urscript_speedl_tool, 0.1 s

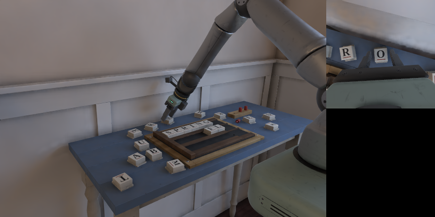R 26 380 1044, -41 87 27, 56 0 83, 54. Base. Camera 1212, 0 31 95, 100 -1 0

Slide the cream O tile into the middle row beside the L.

speedl(in_tool([-0.011, -0.003, 0.025, 0.00, 0.00, 0.00]), a=5)
rq_move(130)
set_base([0.000, 0.000, 0.00])
